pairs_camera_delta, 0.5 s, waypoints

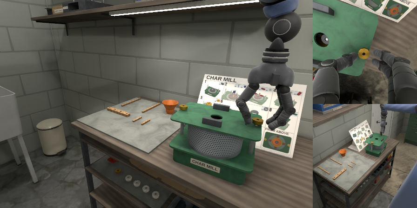R 323 50 540, 0 93 36, 95 11 -29, 41, tips 0 -33 176, 15 32 178, -15 31 178. Base. Camera 433, 1 -94 -35

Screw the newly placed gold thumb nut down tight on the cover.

position x=+15 y=+4 z=-13 rotation rx=-0.5 ry=+0.0 rz=+0.2 grip=+1 thumb thumb_x=+0 thumb_y=+0 thumb_z=+0 index index_x=+0 index_y=+0 index_z=+0 middle middle_x=+0 middle_y=+1 middle_z=+1 | base forward=+0 left=+0 turn_left=+0.0
